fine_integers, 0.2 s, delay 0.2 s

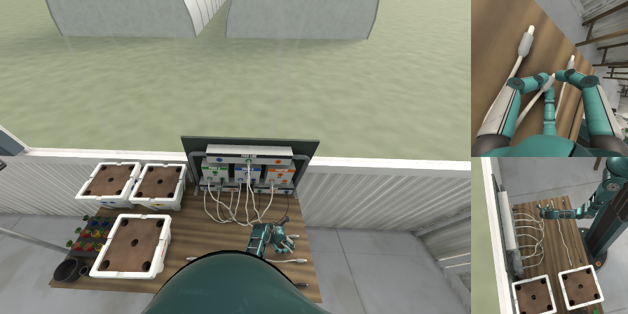R 301 -289 783, -40 -59 -71, -92 19 36, 17, tips 0 -11 153, 17 10 152, -17 10 152. Base. Camera 109 -8 1694, 67 -7 -74, -10 -100 0
30105,-28920,78317,16144,-17274,2210,1659,0,-1062,15262,1726,997,15205,-1666,962,15203,0,0,0

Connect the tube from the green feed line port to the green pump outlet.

28836,-30408,79799,16838,-16679,2593,160,0,-236,14855,1771,992,15218,-674,393,14741,12,0,1
